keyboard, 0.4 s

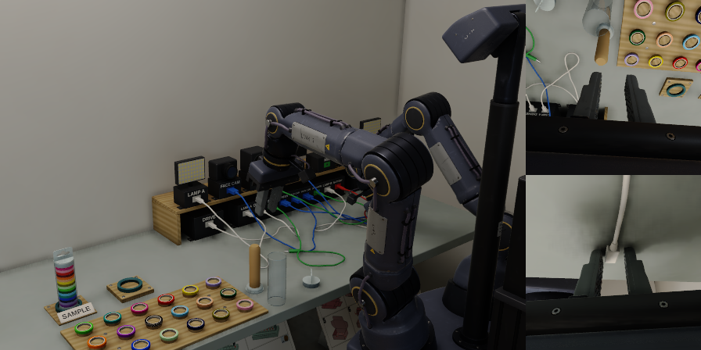R 388 778 1690, 47 82 -32, 56 0 83, 22. L 10 546 1322, -18 95 25, -80 0 -61, 25. Base. Camera 1593, 0 34 94, 100 0 0

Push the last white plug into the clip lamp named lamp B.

R> r4 x22
